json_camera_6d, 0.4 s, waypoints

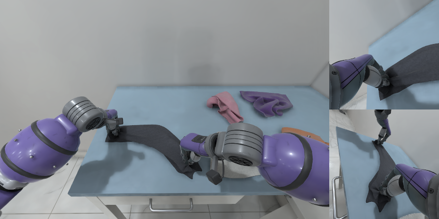R 79 171 464, 0 75 66, -65 -50 57, 0, tips 14 42 125, 22 49 125, 4 51 126, -13 47 121. L -197 87 557, 0 75 66, 9 66 -74, 0, tips 17 -39 126, 22 -53 126, 8 -47 126, -12 -47 122. Base. Head 0 41. Camera 1278, 0 -75 -66
{"right": {"position": [0.079, 0.171, 0.464], "rotation": [-0.764, 0.426, -0.485, -0.645, -0.505, 0.573], "gripper": 0.000, "thumb": [0.014, 0.042, 0.125], "index": [0.022, 0.049, 0.125], "middle": [0.004, 0.051, 0.126], "ring": [-0.013, 0.047, 0.121]}, "left": {"position": [-0.197, 0.087, 0.557], "rotation": [0.996, -0.060, 0.066, 0.090, 0.662, -0.744], "gripper": 0.000, "thumb": [0.017, -0.039, 0.126], "index": [0.022, -0.053, 0.126], "middle": [0.008, -0.047, 0.126], "ring": [-0.012, -0.047, 0.122]}, "base": [0.000, 0.000, 0.000], "head": [-0.001, 0.721]}

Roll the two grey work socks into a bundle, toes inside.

{"right": {"position": [0.079, 0.173, 0.465], "rotation": [-0.764, 0.426, -0.485, -0.645, -0.505, 0.574], "gripper": 0.000, "thumb": [0.019, 0.072, 0.110], "index": [0.019, 0.033, 0.117], "middle": [0.004, 0.041, 0.121], "ring": [-0.013, 0.049, 0.122]}, "left": {"position": [-0.197, 0.089, 0.558], "rotation": [0.996, -0.061, 0.067, 0.090, 0.662, -0.744], "gripper": 0.000, "thumb": [0.019, -0.074, 0.109], "index": [0.019, -0.033, 0.117], "middle": [0.005, -0.038, 0.120], "ring": [-0.012, -0.048, 0.122]}, "base": [0.000, 0.000, 0.000], "head": [-0.002, 0.721]}
